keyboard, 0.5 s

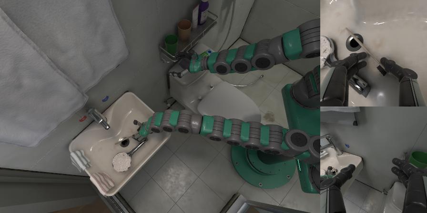R 1 793 541, -85 43 29, 32 0 95, 84, tips 0 -52 145, 12 50 147, -12 50 147. L -234 1106 287, -59 81 0, 32 24 92, 30, tips 0 24 145, 12 -23 147, -12 -23 147. Camera 1870, -8 92 38, 100 9 0

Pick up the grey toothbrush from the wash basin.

R> a2 r2 s5 q1 L> s1 z2
